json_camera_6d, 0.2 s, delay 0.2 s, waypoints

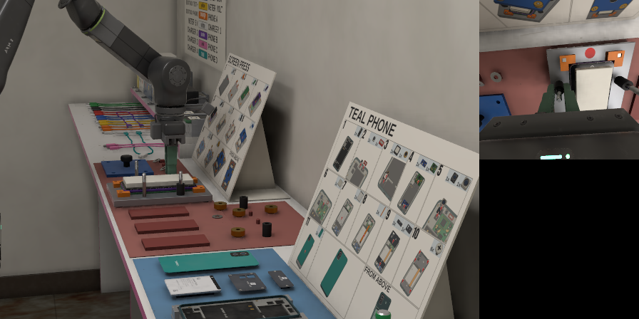R -159 25 1850, -1 97 23, 26 23 -94, 16. Base. Camera 498, 1 -97 -23
{"arm": {"position": [-0.159, 0.025, 1.850], "rotation": [0.965, -0.049, 0.258, 0.262, 0.228, -0.938], "gripper": 0.016}, "base": [0.000, 0.000, 0.000]}

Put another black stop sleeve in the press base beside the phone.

{"arm": {"position": [-0.160, 0.025, 1.851], "rotation": [0.965, -0.048, 0.258, 0.262, 0.223, -0.939], "gripper": 0.025}, "base": [0.000, 0.001, 0.000]}
